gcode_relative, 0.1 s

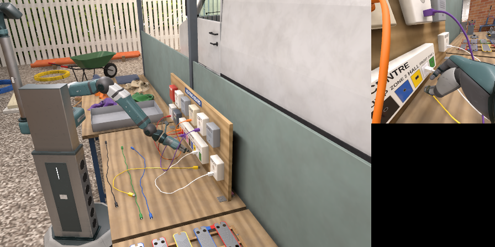R -86 -771 122, 38 -65 -66, -84 -54 4, 11, tips 15 28 125, 15 66 126, 6 44 74. Base. Camera -1618 -940 964, 91 10 -40, 9 -100 -4

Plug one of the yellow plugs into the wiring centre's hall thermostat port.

G91 G1 X2.1 Y7.0 Z-3.3 A-1.9 B-1.5 C-1.2 S14.7
